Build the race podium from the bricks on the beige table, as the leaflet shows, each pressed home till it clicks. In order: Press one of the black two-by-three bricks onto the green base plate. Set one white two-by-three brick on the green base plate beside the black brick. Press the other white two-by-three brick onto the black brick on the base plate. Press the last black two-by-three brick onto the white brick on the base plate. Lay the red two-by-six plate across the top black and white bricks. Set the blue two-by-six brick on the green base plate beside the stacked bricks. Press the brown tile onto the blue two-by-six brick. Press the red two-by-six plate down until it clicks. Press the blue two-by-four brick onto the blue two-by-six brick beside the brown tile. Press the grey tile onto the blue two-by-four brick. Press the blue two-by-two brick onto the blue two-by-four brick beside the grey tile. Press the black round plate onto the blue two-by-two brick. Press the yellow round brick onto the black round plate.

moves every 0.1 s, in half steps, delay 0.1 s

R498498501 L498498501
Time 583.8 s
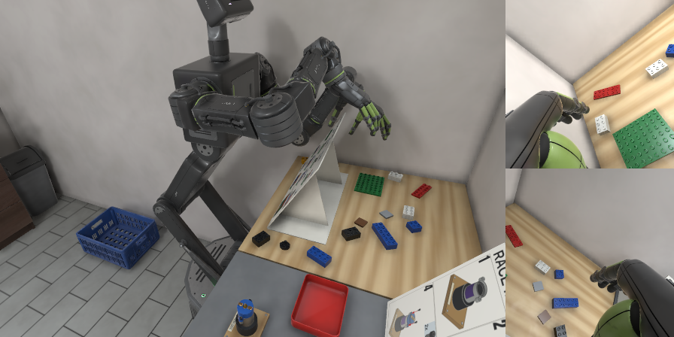C532 R563589444500600500591500459096t515488623i521606624m504606625r487607622l472604602e505559388 L596623499499600500408499540096t515512623i521394624m504394625r487393622l472396602e539635532

R498492501 L498492501
R498480501e500482500 L498478501e500482500
R497466499e500468500 L498466501e498468501
R497464499e499466498 L498464501e496464502
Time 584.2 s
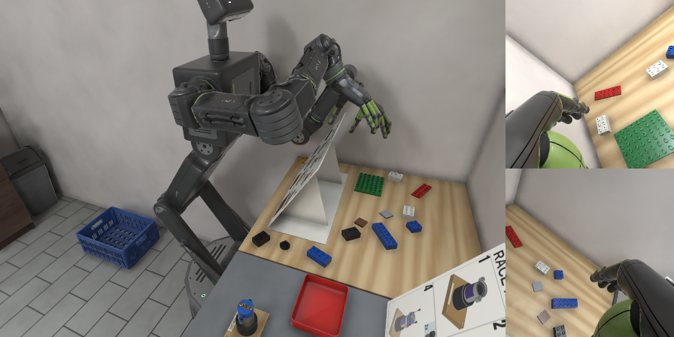C532 R563586444500600500591500459096t515488623i521606624m504606625r487607622l472604602e505558388 L596620499499600500408499540096t515512623i521394624m504394625r487393622l472396602e539633532

R496478502e500480500 L498478501e498478501
hold
hold
R497498499
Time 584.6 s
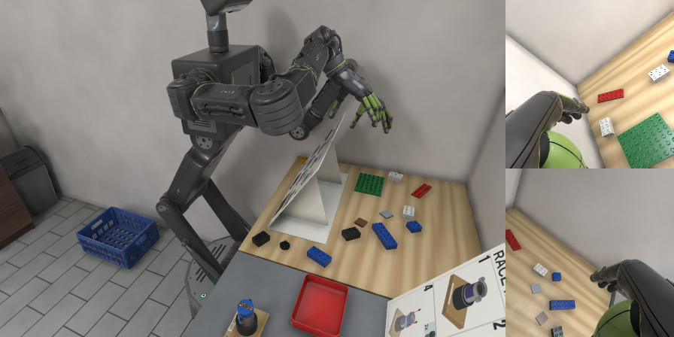C532 R563582444500600500591500459096t515488623i521606624m504606625r487607622l472604602e505552388 L597616499499600500408499540096t515512623i521394624m504394625r487393622l472396602e539628532

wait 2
L497498499
Ri501500500r500494501l500499500
Ri502500500m501500500r500467498l502482507
Rm502500500r502438474l505451500
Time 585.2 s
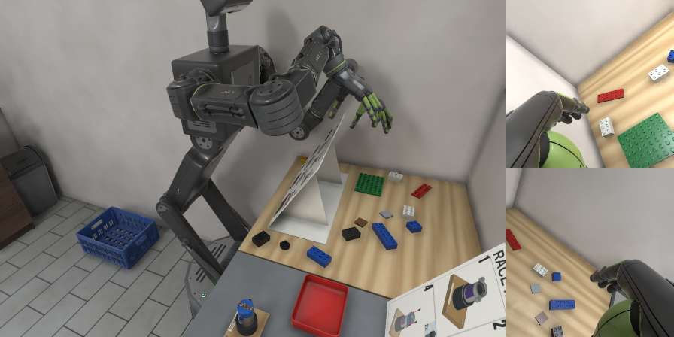C532 R563582444500600500591500459096t515488623i522605624m504606625r487603622l472603603e505553388 L597616499499600500408499540096t515512623i521394624m504394625r487393622l472396602e539628532

Rm502500500r502445453l507438474
Ri501500500r503469452l505456455
Rl503484459
Rl500499479
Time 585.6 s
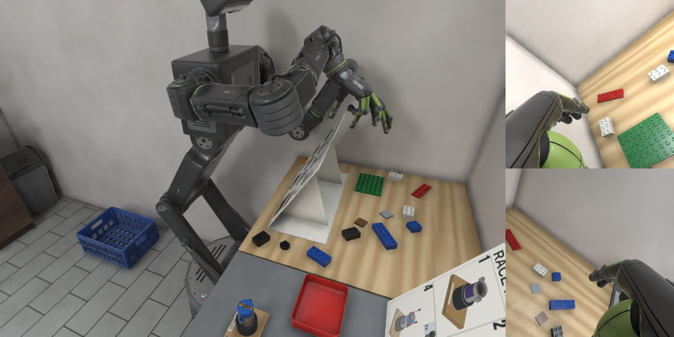C532 R563582444500600500591500459096t515488623i523605624m506606625r490540575l478538572e505553388 L596616499499600500408499540096t515512623i521394624m504394625r487393622l472396602e539628532

hold
R490500494500496500500t500510501i500486501m500489500r500501496l501500498 L499486494491498495500e499500503
R476502478500490500500t500512501i500485501m500488500 L504464476472494487500e498504510
R458506458500482500500t500513501i500487500m500488500 L499442456451492481500e495508518
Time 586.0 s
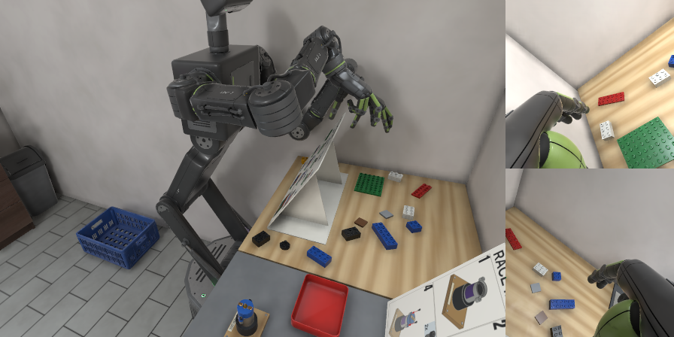C532 R562582443500600500592500461091t515493624i524597626m506600625r490540568l479539560e505553387 L597614497502600495408504539096t515512623i521394624m504394625r487393622l472396602e539628532

R439510438500474500500t500512500i500489500m500488500 L485426441436498477500e490512529
R427512426500470500500t500513500i500488500m500488500 L464418429429508481500e485514543
R422512420500466500500t500512500i500488500m500488500 L436418422426522489500e484514559
R422514420500466500500t500511500i500495500m500489500 L411434425432536497500e473518555
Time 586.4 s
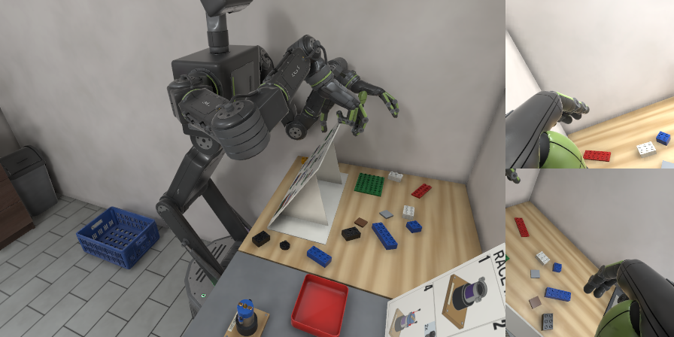C532 R549585428500600500598500479059t515509624i524581626m506585625r490540567l479539560e488557374 L594599482515587453411532532096t515512623i521394624m504394625r488393622l472396602e537630538

R523494533500510500500t500503500i500496500m500495500 L496492500496502500500 B500500500
Rt500503500m500496500
Rt500499500i500499500
Rt500503500i500498500m500497500r500500497l500501498
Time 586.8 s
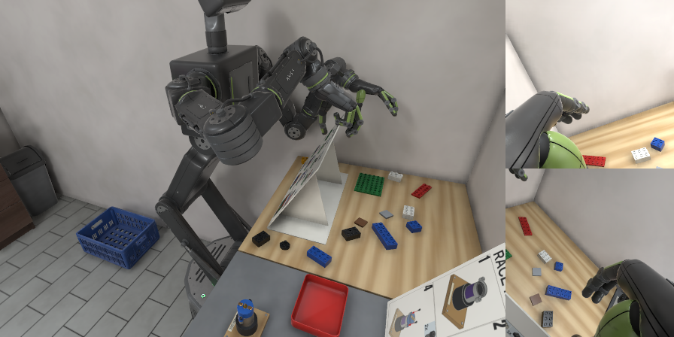C532 R550585430500600500598500479046t515515624i524576626m506577625r490540567l479539560e486559373 L594599483515587453411532532096t515512623i521394624m504394625r488393622l472396602e537631538

Rt500504500i500498500m500497500l500500497
Rt500508499i500496499m500496499r500500497 B500497500
Rt500501500i500501500m500501500r500500501l500500501 B500488500
Rt500498500 B500476500
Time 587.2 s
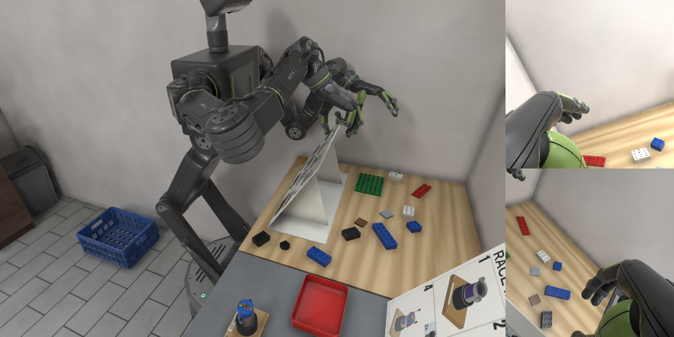C532 R550585429500600500598500478037t515521624i524573625m506573625r490540564l479539557e486559372 L593599482514587453411532532096t515512623i521394624m504394625r488393622l472396602e537631538

R495498494 B500469500
B500471500
B500483500
hold
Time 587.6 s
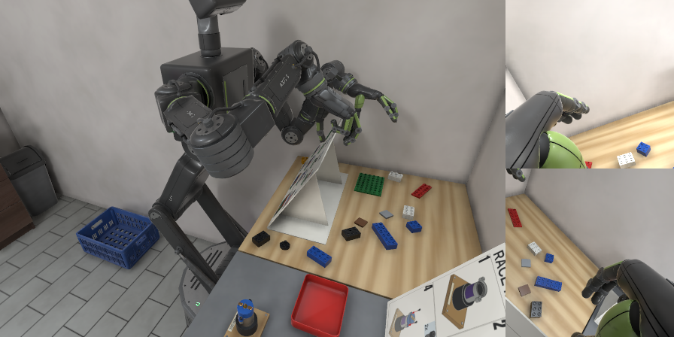C532 R544585417501600501598500478043t515518624i524576625m506576625r490540566l478539559e481559362 L588599469515587453411532532096t515512623i521394624m504394625r488393622l472396602e532630527

hold
hold
hold
hold
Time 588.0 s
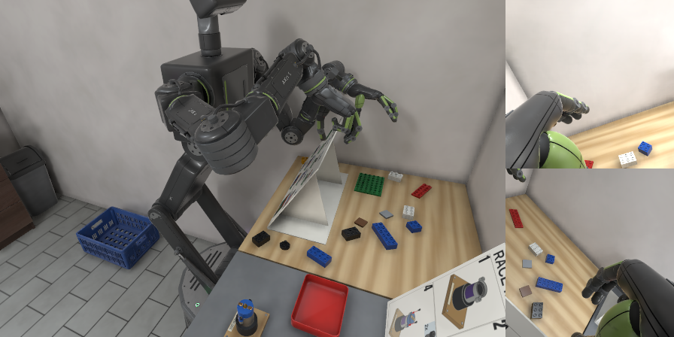C532 R546585420500600500598500478043t515518624i524576625m506576625r490540566l478539559e482558362 L589599472514587453411532532096t515512623i521394624m504394625r488393622l472396602e532631527

hold
hold
hold
hold
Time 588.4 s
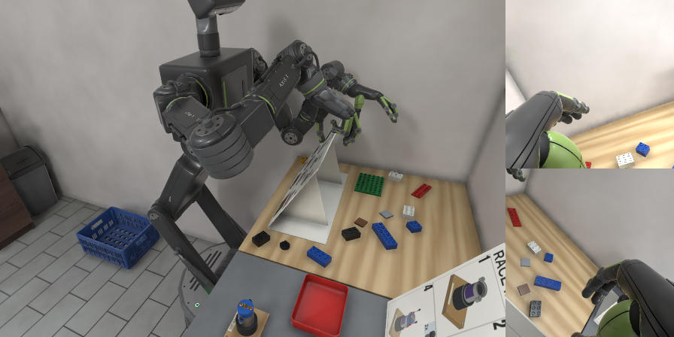C532 R545585418500600500598500478043t515518624i524576625m506576625r490540566l478539559e481559361 L588599470515587453411532532096t515512623i521394624m504394625r488393622l472396602e532631526

R485502487500496500500
R466510465500490500500
R446516442500484500500
R434522427500478500500
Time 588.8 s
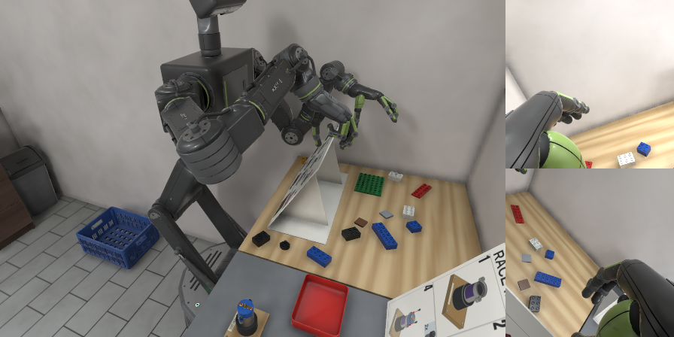C532 R541587413500600500599500483043t515518624i524576625m506576625r490540566l478539559e475560359 L589599471514587453411532532096t515512623i521394624m504394625r488393622l472396602e532631526

R428524419500476500500
R427524417500476500500
R426524420500474500500
R426526420501474502500
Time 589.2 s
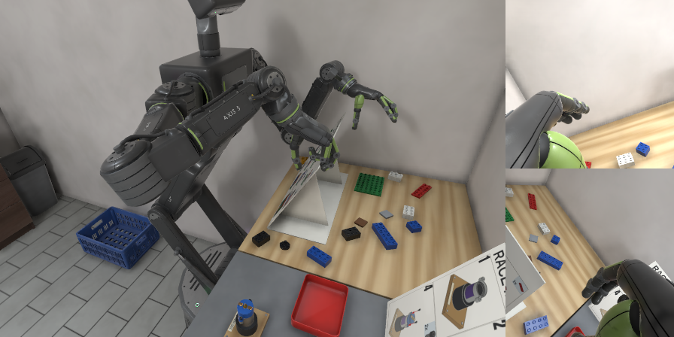C532 R525592395501600500600499501043t515518624i524576625m506576625r490540566l478539559e446565352 L588599470514587453411532532096t515512623i521394624m504394625r488393622l472396602e532631526

R428526419499476503500
R428524419498476501500
R429524421500476500500
R428526419500476500500
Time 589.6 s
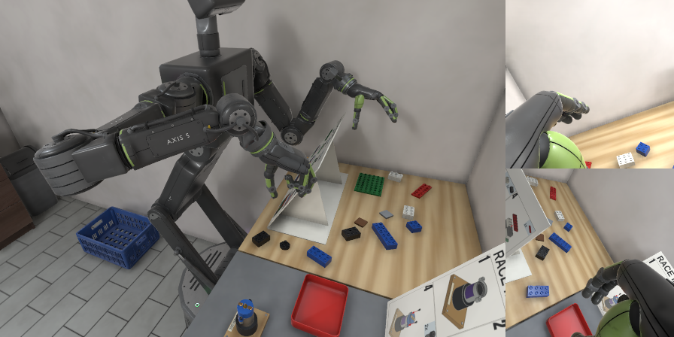C532 R510598378500600500598500519043t515518624i524576625m506576625r490540566l478539559e416563357 L588599470514587453411532532096t515512623i521394624m504394625r488393622l472396602e532631526

R428526419498474501500e438490532
R433522425498476501500
R447516441500480500500
R461514461501486502500
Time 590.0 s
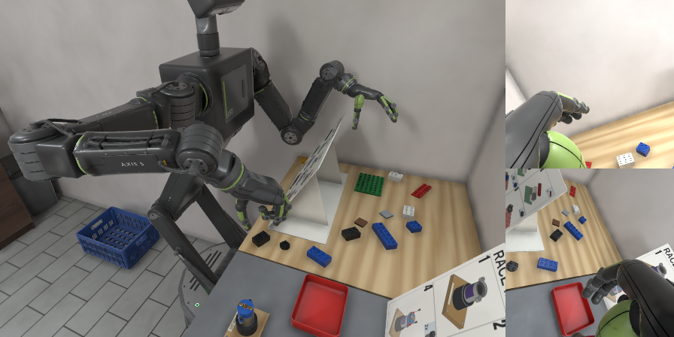C532 R495604361501600500594499535043t515518624i524576625m506576625r490540566l478539559e402560365 L588599470515587453411532532096t515512623i521394624m504394625r488393622l472396602e532630526

R481506483
R494500496498498501500
hold
hold
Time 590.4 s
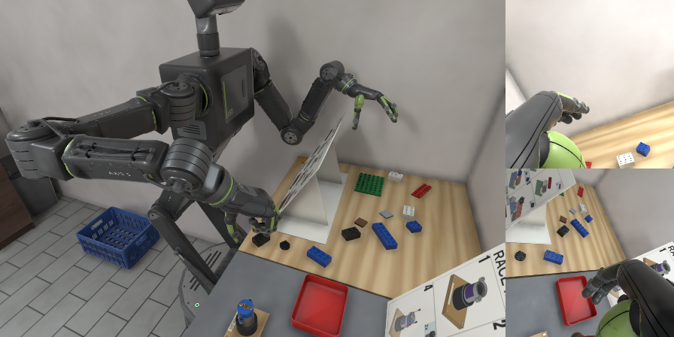C532 R492605357500600500592500540043t515518624i524576625m506576625r490540566l478539559e400560366 L588599470514587453411532532096t515512623i521394624m504394625r488393622l472396602e532630526

hold
hold
R497496504
hold
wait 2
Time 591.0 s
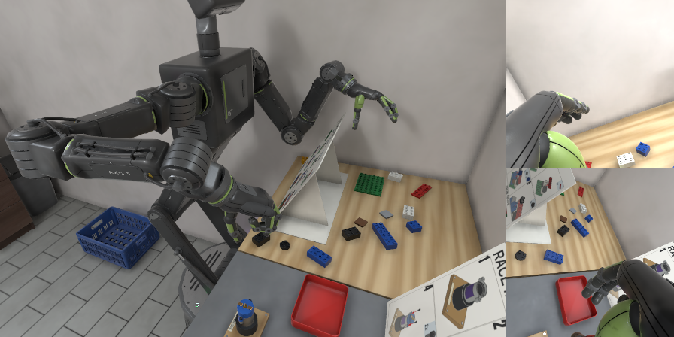C532 R492605357500600500592500540043t515518624i524576625m506576625r490540566l478539559e400559366 L588599470515587453411532532096t515512623i521394624m504394625r488393622l472396602e532630526

L498496501
L497488493496502497500
L494474478494506492500e513494498
L488456461489510487500e522486500
L481440447485514483500e529480500
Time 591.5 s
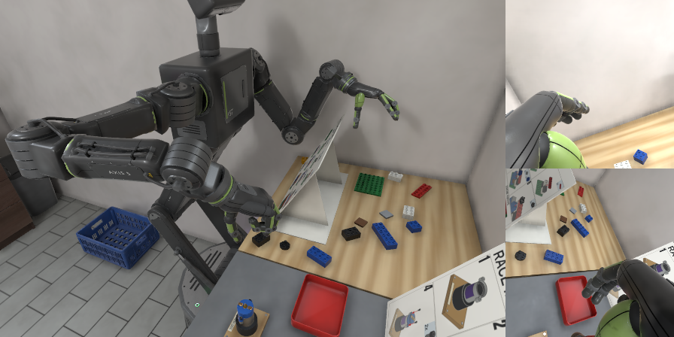C532 R492605357500600500592500540043t515518624i524576625m506576625r490540566l478539559e400560366 L588595467516585450413537534096t515512623i521394624m504394625r488393622l472396602e533630526

L468424433482518480500e534474497
L453414420478524477500e539468497
L434408412475530476500e542462495
L415410410474536477500e546456498
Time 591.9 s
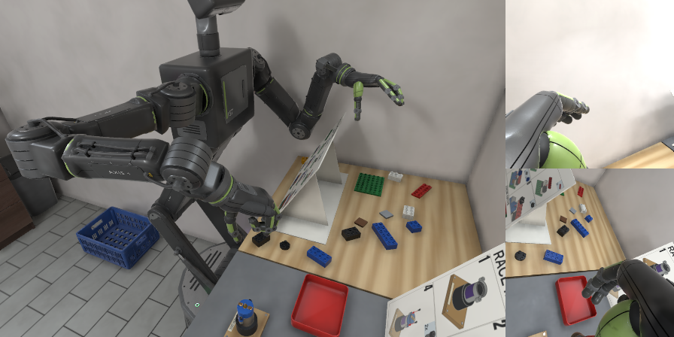C532 R492605357500600500592500540043t515518624i524576625m506576625r490540566l478539559e400560366 L580579450520574436426554540096t515512623i521394624m504394625r488393622l472396602e540624525

L395416411473542480500e548450499
L376426417474548483500e549444501
L361442427479552488500e547438502
L351460438481554493500e545436505
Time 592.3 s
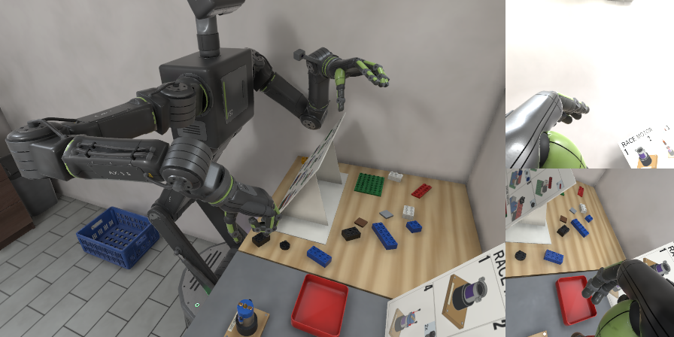C532 R492605357500600500592500540043t515518624i524576625m506576625r490540566l478539559e400560366 L556561430506560420449571549096t515512623i521394624m504394625r488393622l472396602e551613525

L350480454487556500500e542432509
L352500473495556507500e541426511
L362518490503554510500e536426511
L495500504500502500500
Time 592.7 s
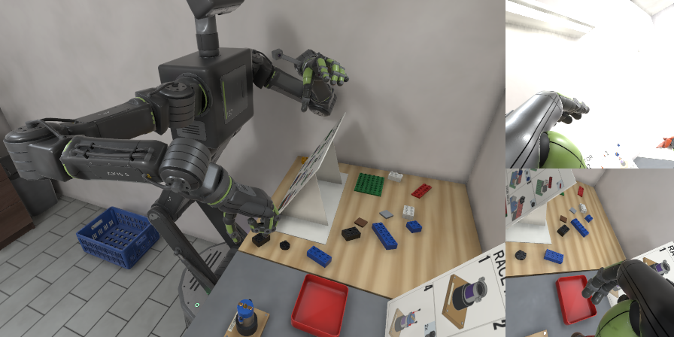C532 R491605356500600500592500539043t515518624i524576625m506576625r490540566l478539559e400560366 L532558421483554418465575556096t515512623i521394624m504394625r488393622l472396602e559601526

L495500504500502500500
hold
hold
hold
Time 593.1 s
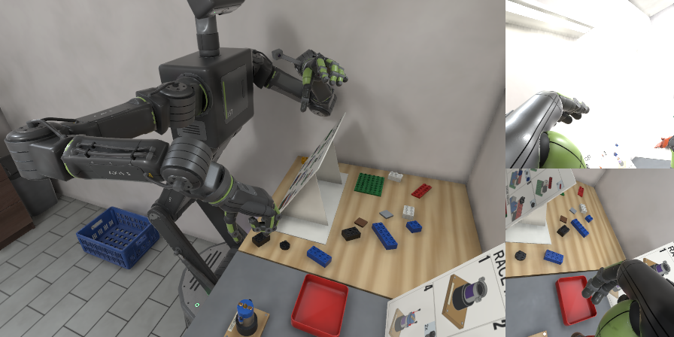C532 R492605357500600500592500540043t515518624i524576625m506576625r490540566l478539559e400560366 L531558421482554418466575557096t515512623i521394624m504394625r488393622l472396602e559601526

B499499500
B496494501
B489484504
B481474507
